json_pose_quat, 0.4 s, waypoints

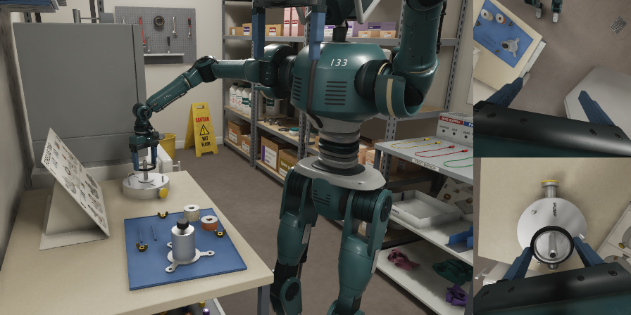R 318 -631 108, 2 0 -100, 98 19 2, 81. L 520 190 564, 0 0 -100, 0 100 0, 110. Base. Camera 1070 621 594, -67 -67 -31, -71 71 0
{"right": {"position": [0.318, -0.631, 0.108], "rotation": [0.007, 0.637, 0.771, 0.005], "gripper": 0.081}, "left": {"position": [0.520, 0.190, 0.564], "rotation": [0.001, 0.000, 1.000, 0.000], "gripper": 0.110}, "base": [0.000, 0.000, 0.000]}

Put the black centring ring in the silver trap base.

{"right": {"position": [0.316, -0.630, 0.062], "rotation": [0.004, 0.637, 0.771, 0.003], "gripper": 0.070}}
